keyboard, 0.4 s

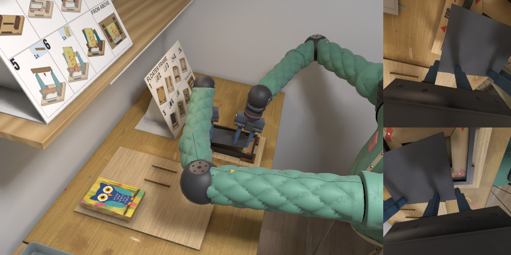R 287 911 1144, -17 98 -13, 97 15 -17, 37. L 141 910 1166, 12 98 -18, 98 -15 -12, 38. Base. Camera 1008, 6 60 80, 100 -10 0

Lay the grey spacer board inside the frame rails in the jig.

R> d15 f12 w12 e7 x1 L> d19 f12 w28 e7 x1
